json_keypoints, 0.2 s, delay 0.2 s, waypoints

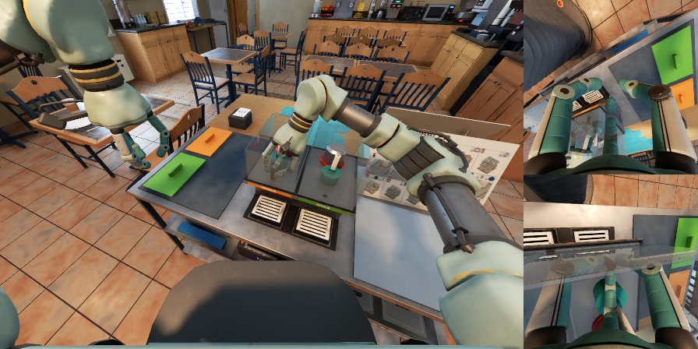R 501 -37 231, -15 39 -91, 80 59 12, 19, tips 0 -20 146, 15 8 147, -14 7 145. L 408 254 364, 1 0 -100, 37 93 0, 30, tips 0 23 147, 20 -11 147, -20 -12 147. Base. Camera 108 1 616, 69 0 -72, 0 -100 0
{"right": {"points": [519.1, -84.1, 339.4, 485.5, -48.3, 228.2, 516.4, -25.6, 232.9], "thumb": [0.0, -19.7, 145.7], "index": [14.7, 7.8, 147.1], "middle": [-13.8, 7.2, 145.3]}, "left": {"points": [407.7, 254.0, 484.3, 417.6, 277.0, 364.3, 398.9, 230.7, 364.3], "thumb": [0.0, 22.9, 146.9], "index": [20.0, -11.4, 146.9], "middle": [-19.9, -11.5, 146.7]}, "base": [0.0, 0.0, 0.000]}

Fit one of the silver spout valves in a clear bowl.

{"right": {"points": [519.0, -83.4, 389.8, 484.5, -48.9, 278.2, 517.3, -24.9, 283.0], "thumb": [0.0, -18.9, 146.4], "index": [14.7, 8.0, 147.0], "middle": [-15.9, 8.5, 146.2]}, "left": {"points": [407.6, 253.5, 484.4, 417.5, 276.5, 364.5, 398.9, 230.3, 364.4], "thumb": [0.0, 23.0, 147.0], "index": [19.5, -11.7, 147.0], "middle": [-20.3, -11.1, 146.8]}, "base": [0.1, -0.5, 0.001]}
